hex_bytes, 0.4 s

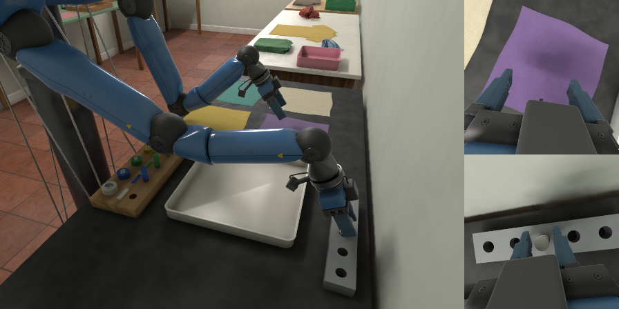R 270 533 479, 47 87 -15, -31 0 -95, 37. L 181 504 1000, 57 82 -8, -14 0 -99, 92. Base. Camera 594, 0 58 82, 100 0 0

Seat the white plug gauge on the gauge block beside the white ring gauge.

800800800800800800FFF800800800800800800058800800800
